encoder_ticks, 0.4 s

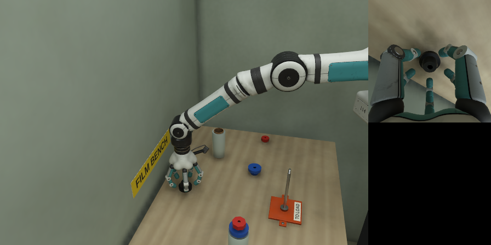R joints 17 86 42 0 52 -72, 730 -199 837, 0 0 -100, 56 83 0, 72, tips 0 -44 147, 42 -14 147, 26 36 146, -26 36 147, -42 -13 147. Torso joints 858. Base. Camera 767 764 1675, -4 -86 -51, -99 9 -6
2237,3030,2523,2048,2638,1225,72,0,-44,147,42,-14,147,26,36,146,-26,36,147,-42,-13,147,858,0,0,2048

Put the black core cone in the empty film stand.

2237,3078,2469,2048,2643,1226,56,0,-35,145,30,-9,144,18,26,144,-18,25,144,-29,-9,144,858,0,0,2048
